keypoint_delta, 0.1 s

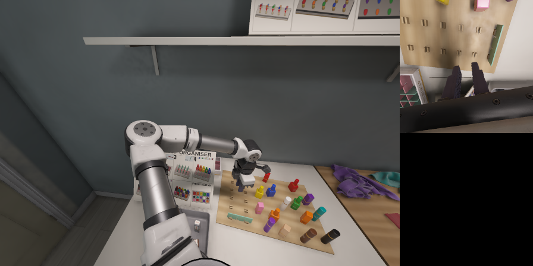R 184 555 365, 0 100 0, 11 0 -99, 20. Base. Camera 712, 0 57 82, 100 0 0

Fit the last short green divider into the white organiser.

R503507464506500500494500500 B500500500
